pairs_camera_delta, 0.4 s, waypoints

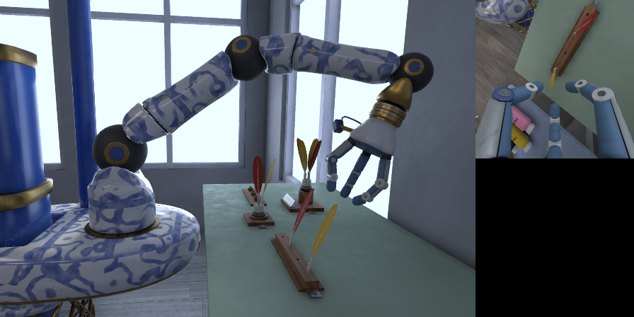R 211 64 596, -44 89 11, 89 42 16, 41, tips 0 -29 146, 24 14 146, -25 14 146. Base. Camera 345, 2 -99 -16

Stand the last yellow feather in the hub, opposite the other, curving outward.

position x=-1 y=+5 z=-3 rotation rx=-0.3 ry=-0.1 rz=-0.2 grip=+1 thumb thumb_x=+0 thumb_y=+0 thumb_z=+0 index index_x=+0 index_y=+0 index_z=+0 middle middle_x=+0 middle_y=+1 middle_z=+0 | base forward=+0 left=+0 turn_left=+0.0
